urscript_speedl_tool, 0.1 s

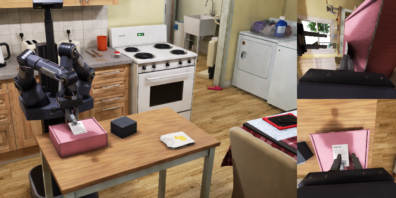R -383 762 1539, 2 100 2, -87 3 -49, 33. L -396 839 1630, 48 23 -85, -11 97 20, 0. Base. Camera 943, 1 38 92, 100 -3 0

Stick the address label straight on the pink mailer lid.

speedl(in_tool([0.007, -0.049, 0.013, -0.06, 0.00, 0.01]), a=5) # right
rq_move(179) # right
speedl(in_tool([0.000, 0.000, 0.000, 0.00, 0.00, 0.00]), a=5) # left
rq_move(248) # left
set_base([0.000, 0.000, 0.00])
